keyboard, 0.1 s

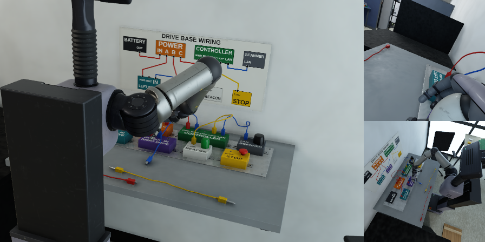R -100 647 1399, -40 86 -32, -83 -19 53, 16, tips 12 19 104, 13 59 105, 5 37 62, -8 34 55. Base. Camera 735, 2 38 92, 100 -5 0

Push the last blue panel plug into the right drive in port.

> a3 f2 w1 q2
